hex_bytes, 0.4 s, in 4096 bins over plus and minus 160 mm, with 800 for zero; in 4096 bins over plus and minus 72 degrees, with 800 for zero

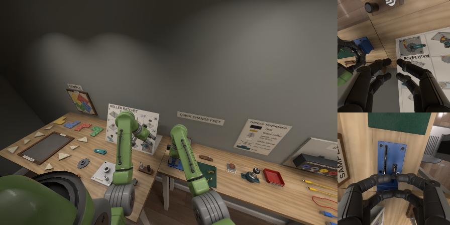R 31 666 404, -9 100 2, -17 0 -99, 7, tips 18 -12 130, 18 11 131, -18 6 130, -18 -6 130. L -118 561 476, 33 90 29, -80 10 59, 10, tips 18 13 147, 18 -13 147, -18 -13 146, -18 13 147. Base. Camera 718, 0 59 81, 100 0 0

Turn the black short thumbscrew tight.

81C79C7FD83F7F7AE9FFF8007EC80C80082181A80081380C8007E180C800800800800800800EA8800800800800800800800800800800800800800800800
